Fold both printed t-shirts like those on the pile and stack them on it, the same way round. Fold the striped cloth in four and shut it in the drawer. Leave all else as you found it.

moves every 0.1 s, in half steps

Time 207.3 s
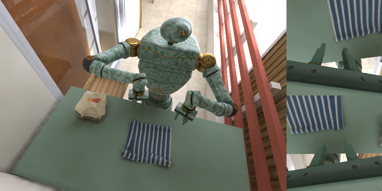C555 R506706371500599490400500506044e440652405 L570708349492599491417498556044e638687360

R503506491497500499540 L499506503500510500500
R507512481496502501540 L498514504498518501500e509504506
R510518472493502500526 L497522507497526502500e516508509
R511522466488502501500 L499526510497530502500e518508509
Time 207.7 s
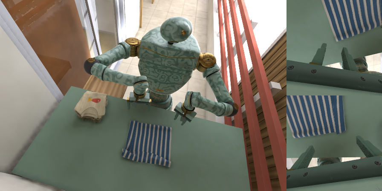C555 R508708367499599487400500507110e442654403 L569711350490599491425499566041e640688361

R510524465488502501500 L498526508498532504500e519508511
R511522462488502501500 L498526508498532504500
R511522462488502501500 L501528509498532504500
R512522463489502502500 L498528508497534502500
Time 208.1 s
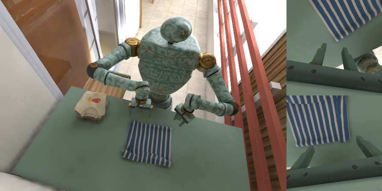C555 R510715358498597478400500509110e445659400 L569718352485599493446498584041e643690363

R511522466489502502500 L498526508497534502500
R510522465488502501500 L498526508499532503500
R512522463488502501500 L498526508499532503500
R512522463488502501500 L498526508497532502500
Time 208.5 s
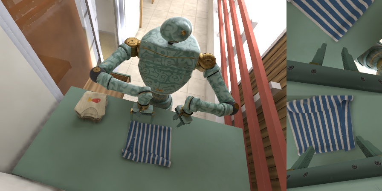C555 R512719351497596471401500510110e449664397 L568723353483598495466498594041e646693366

R511524466490502499500 L500526507497532502500
R513526465488504501500 L498528508498532504500
R516532458487504502500 L496534508498530504500
R520542451487504502500 L496544508498528501500
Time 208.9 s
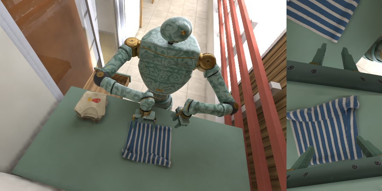C555 R515725343495593464401500512110e453670395 L568729355479598498489500599041e648696369

R526554445486504500500 L494552506500524500500
R529562442484504501500 L491558508500522500500
R532566443484504501500 L490560507498522501500
R531564446484504501500 L492556506498520501500
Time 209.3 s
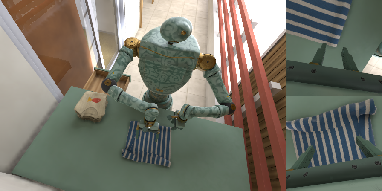C555 R521739330493589454401500516110e463680391 L566742356479598501507500600041e647701371

R525550455487502502500 L493544504500516500500
R518534469489502502500 L493532504500510500500
R509516484 L497516502
R502504496 L498502501500502500500
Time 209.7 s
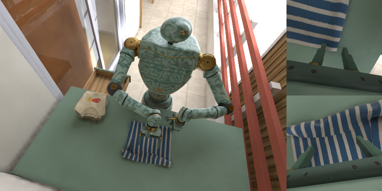C555 R525747323491585449402500518110e470686390 L565749356479598503515500599041e646704372

L501498502
hold
L500502500
L499508498
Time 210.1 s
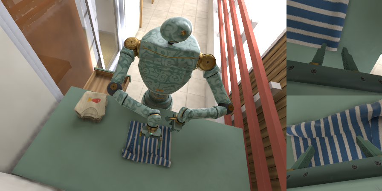C555 R525747323491585448402500517110e470686390 L565750356479598504516500599041e646704372

L499514498
L499516498
L498516501
L498514501
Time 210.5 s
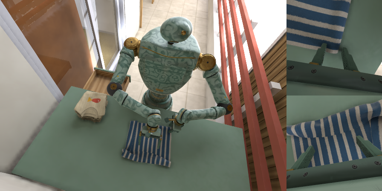C555 R525747323491585448402500517110e470686390 L565753356479598504516500599041e646705373

L500510500
hold
hold
L501506497500500500493
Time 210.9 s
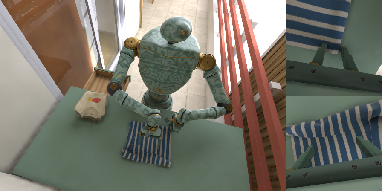C555 R525747323491585448402500517110e470686390 L564754356479598503516500599040e646706373

L500506493
L500506493502500499493
L500506493
L499506496502500499493
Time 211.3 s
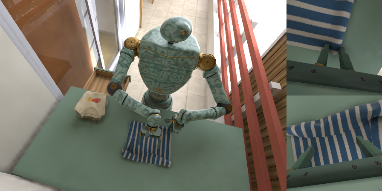C555 R525747323491585448402500517110e470686390 L564754354480598503516501599020e645705373

hold
L500506500500500500493
hold
L501506502501500502495
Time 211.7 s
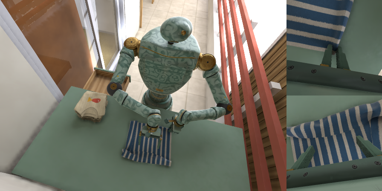C555 R525747323491585448402500517110e470686390 L564754354479598502516501599006e645705373

hold
L499506503502500499497
hold
hold
hold
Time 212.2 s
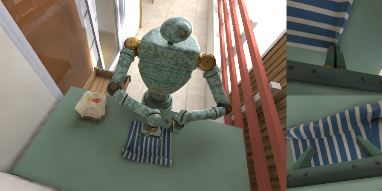C555 R525747323491585448402500517110e470686390 L564754354479598503516501599003e645705373

R499510496
R498520489
R497524481
R495522470
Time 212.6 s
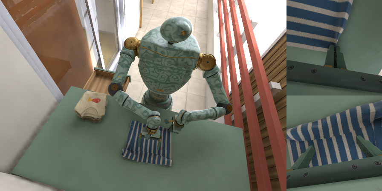C555 R525750321491585448402500517110e472688390 L564754354479598503516501599003e645705373

R493514464497500499500
R495504460496500501500
R493498457e522492490
R493496457e522490490
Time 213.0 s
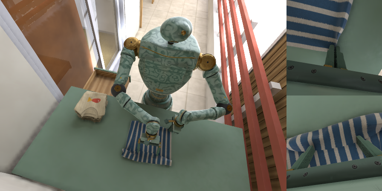C555 R523752312491584447402500518110e477688389 L564754354479598503516501599003e645705373

R491498458496500501500e524496493
R493498457
R493498457496500501500
R493498457494500502500
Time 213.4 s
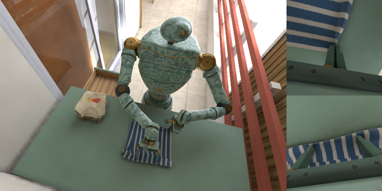C555 R522752302490583445402500518110e483688387 L564754354479598503516501599003e645705373

R491498458494500502500
R493498457496500501500
R493498457496500501500
R494498458494500502500
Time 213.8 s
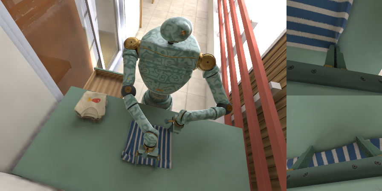C555 R520752293490581442402500518110e493687386 L564754354480598503516501599003e645705373

R494498466
R496500476496500501500
hold
R499498496
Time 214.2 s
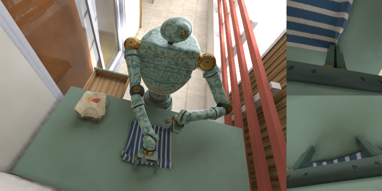C555 R519752287490579440402500518110e505687387 L564754354479598503516501599003e645705373

R499498498
hold
hold
R495486511500498500493
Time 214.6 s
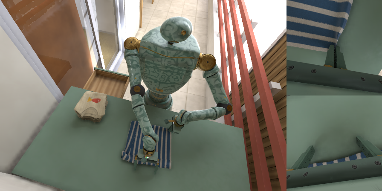C555 R519752287489579440402500518110e505687387 L564754354479598503516501599003e645705373

R492474524502496499500
R485466536502494499500
R484454552504490499493e387474503
R478444568504488499500
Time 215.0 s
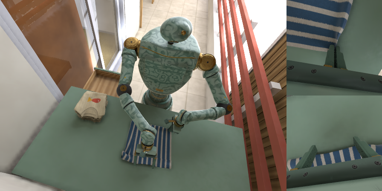C555 R517744294492580440401500513096e482684386 L564754354479598503516501599003e645705373

R473452583504488499493
R473464590504488499500
R475478593504488499493
R474486594504488499500e417486541
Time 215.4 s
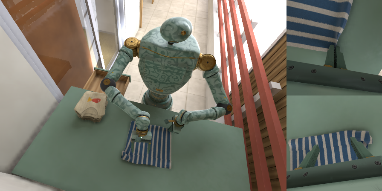C555 R511736313498581442400500504082e459680393 L564754354479598503516501599003e645705373

R474492594503490501493e426486544
R473494597503490501500e431490548
R474494599503490501493e435492550
R476494598503488501500
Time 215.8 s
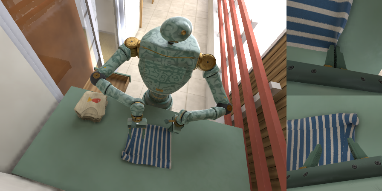C555 R505735334502582443400500496068e444678403 L564754354479598503516501599003e645705373

R477498596504488499493
R479504598504488499500
R486512598503486501493
R495520597503482501500
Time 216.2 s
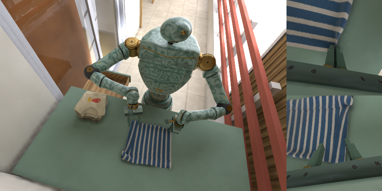C555 R501735354508583444401500486054e432678415 L564754354479598503516501599003e645705373

R505530595503480501493
R510536587503480501500e480516542
R509532568503484501493
R508522548503490501500
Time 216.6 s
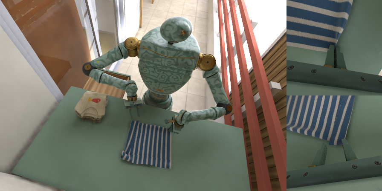C555 R502741371514583447403500474040e427682425 L564754354479598503516501599003e645705373

R504510524
hold
hold
R500500500500498500500
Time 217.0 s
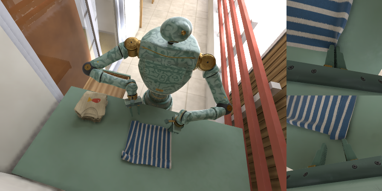C555 R503743376516584448404500471040e427683426 L564754354479598503516501599003e645705373

hold
R500500500501498502500
R502500499505492504500
R504502499507484507500
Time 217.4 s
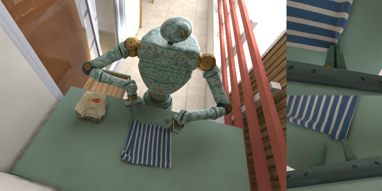C555 R503743375517585451406499466040e427682426 L564754354479598503516501599003e645705373

R506502501511478509500
R504502502513474513500
R504504502514472514500
R506504501514470514500
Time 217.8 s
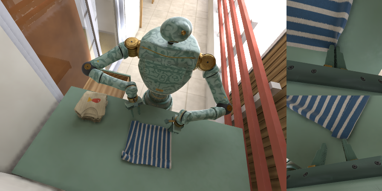C555 R504744376517590461413495451040e428678421 L564754354479598503516501599003e645705373

R506504501513470513500
R504502502513472513500
R504502502514472514500
R503502501514472514500
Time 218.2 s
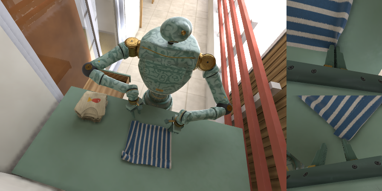C555 R505745376515596476429493430040e431674416 L564754354479598503516501599003e645705373

R504502502513472513500
R502504503515472512500
R501502502514472514500
R501502502514470514500
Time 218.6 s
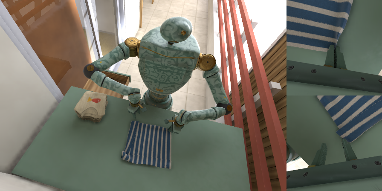C555 R506745377509599489446495416040e436670410 L564754354480598503516501599003e645705373

R501502502513470513500
R502504503513472513500
R503506501513472516500
R504512499511472517500
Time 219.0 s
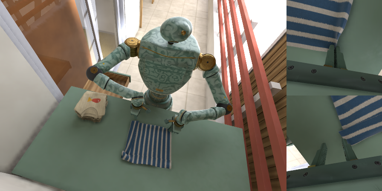C555 R506746377500600500466500406040e441668403 L564754354479598503516501599003e645705373

R506520501508472519500
R506526501505476518500
R506522501503480515500
R504516499502486511500
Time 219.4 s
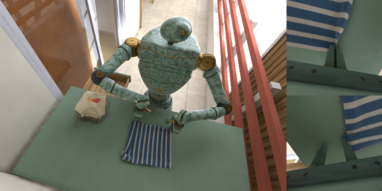C555 R507751377488599503483500401040e449669397 L564754354479598503516501599003e645705373

R502516499
R500516500
R500514500
R501510502
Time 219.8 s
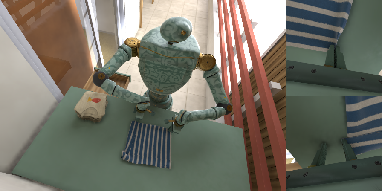C555 R507754377486599503484500401040e451671396 L564754354479598503516501599003e645705373

hold
R498504501
R491504504
R482504505
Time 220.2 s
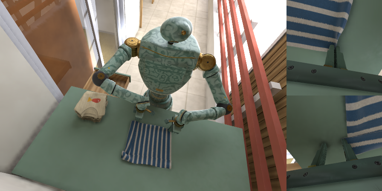C555 R507754377486599502484500401040e451671396 L564754354479598503516501599003e645705373

R476504507
R471504507
R467504508
R467504508
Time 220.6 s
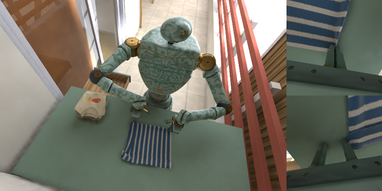C555 R500754378487599502484500401040e446671400 L564754354479598503516501599003e645705373

R467504508
R465502509
R465502509
R467502508
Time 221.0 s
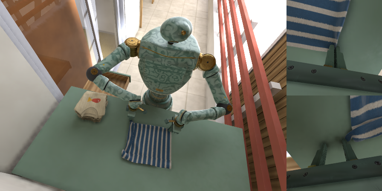C555 R493754380487599502484500401040e441671404 L564754354479598503516501599003e645705373

R467502508
R468502507
R471500507
R471498507
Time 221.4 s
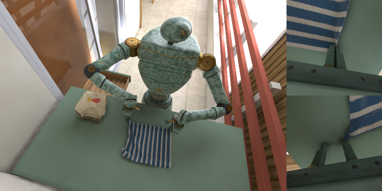C555 R487754381487599502484500401040e436670409 L564754354479598503516501599003e645705373

R471494507
R473490506
R476484504
R481476503
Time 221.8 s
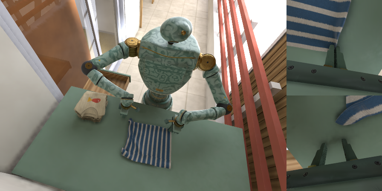C555 R482752382487599503484500401040e432669414 L564754354479598503516501599003e645705373

R489466502
R497464502
R500478500
hold
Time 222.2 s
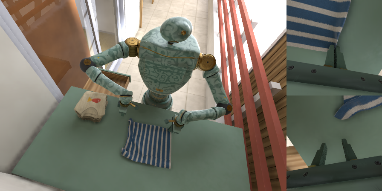C555 R481746382487599502484500401040e430665416 L564754354479598503516501599003e645705373

hold
hold
hold
R503500498500490500493
R507500496501480497500
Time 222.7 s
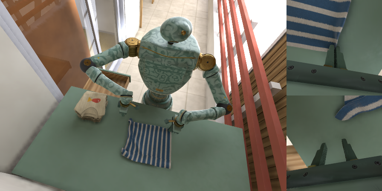C555 R481746382487599502487501401040e431665415 L564754354479598503516501599003e645705373

R509498496501472497500
R511498495501468497493
R512498492501466497500
R512500492501466497500
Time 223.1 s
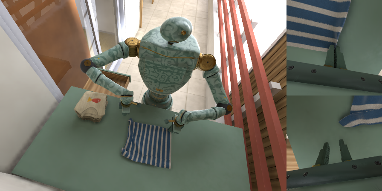C555 R483746381489599500513501401026e431666415 L564754354479598503516501599003e645705373

R513500494502466496500
R513500494502466496500
R513498494499466496500
R513498494499464496500
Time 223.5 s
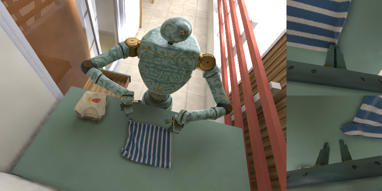C555 R486746379493600498538501408026e431667415 L564754354479598503516501599003e645705373

R513498494502464496500
R512500492502466496500
R512500492501466497500
R513500494501466497500
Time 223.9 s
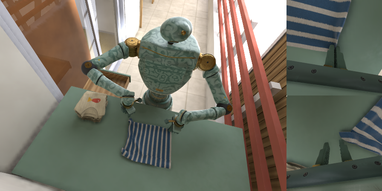C555 R489746378496600498561501421026e432669414 L564754354479598503516501599003e645705373

R513500494501466497500
R513502494501466497500
R512506492502466496500
R510506493503466498500
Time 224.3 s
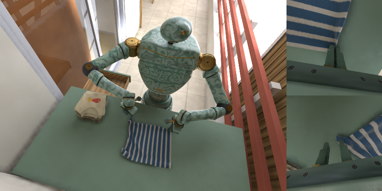C555 R492747376499600499580500439026e433671413 L564754354479598503516501599003e645705373

R508506494502466499500
R510508493500464500500
R510508493502464499500
R509508492502466499500
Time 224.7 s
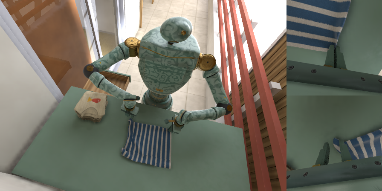C555 R494748375500600500593500463026e434673411 L564754354479598503516501599003e645705373

R506506494502474499500
R505504497500482500500
R503502498500490500500
hold
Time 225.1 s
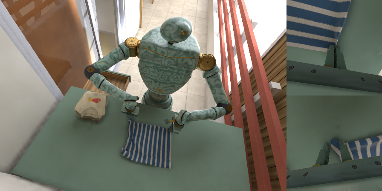C555 R494749374500600501597500474026e435674410 L564754354479598503516501599003e645705373

hold
hold
R503510498
R506522494e509506492
R505522497
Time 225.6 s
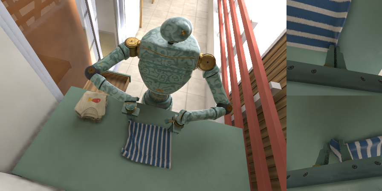C555 R495752373500600501597500474026e436675410 L564754354479598503516501599003e645705373

R502518499
R500514500
R500510500
R500506500
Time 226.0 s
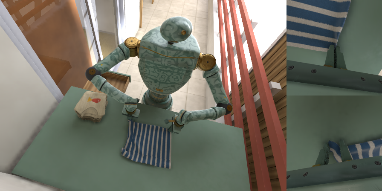C555 R495755373500600500597500474026e437676409 L564754354479598503516501599003e645705373

hold
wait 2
R500504500500500500493
hold
R500504500502500499493
